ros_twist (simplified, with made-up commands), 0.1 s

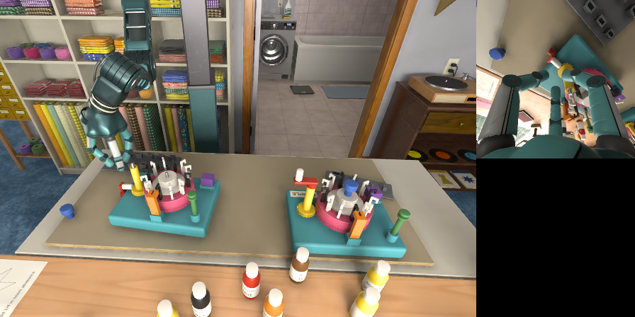R 93 521 149, -1 1 -100, -100 5 1, 25, tips 0 -22 152, 18 10 152, -18 10 152. Base. Camera -168 1089 559, -8 -80 -59, -100 10 0

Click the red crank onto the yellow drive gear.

twist: {linear: {x: 0.021, y: -0.008, z: -0.107}, angular: {x: -0.04, y: 0.03, z: -0.64}}
gripper: {position: 0.028}
thumb: {thumb_x: 0.000, thumb_y: 0.000, thumb_z: 0.000}
index: {index_x: 0.000, index_y: 0.000, index_z: 0.000}
middle: {middle_x: 0.000, middle_y: 0.000, middle_z: 0.000}
cmd_vel: {linear: {x: 0.000, y: 0.000}, angular: {z: 0.00}}
